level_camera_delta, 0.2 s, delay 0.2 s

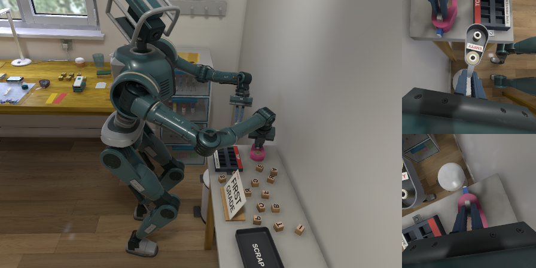R 307 791 1061, 6 94 32, 99 -1 -15, 10. L 228 761 1227, -7 89 -45, -99 0 16, 10. Base. Camera 832, 3 57 82, 100 -5 0

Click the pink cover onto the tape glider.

R500517500500500500490 L500500500500500500490 B500500500
